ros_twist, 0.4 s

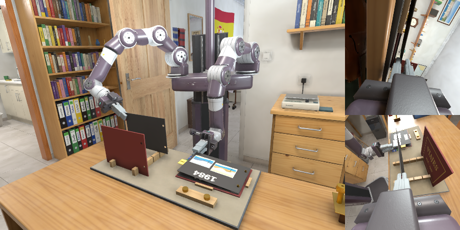R 418 -375 173, 34 75 -57, 90 -43 -3, 1. L 485 -66 39, 91 -41 0, 4 9 100, 13. Base. Camera 1210 -30 415, -94 -16 -29, -15 99 -6

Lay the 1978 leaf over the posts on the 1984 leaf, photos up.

right_twist: {linear: {x: 0.067, y: 0.143, z: 0.234}, angular: {x: 0.00, y: 0.00, z: 0.00}}
right_gripper: {position: 0.000}
left_twist: {linear: {x: -0.035, y: -0.065, z: 0.094}, angular: {x: -0.01, y: -0.07, z: -0.07}}
left_gripper: {position: 0.013}
cmd_vel: {linear: {x: 0.000, y: 0.000}, angular: {z: 0.000}}
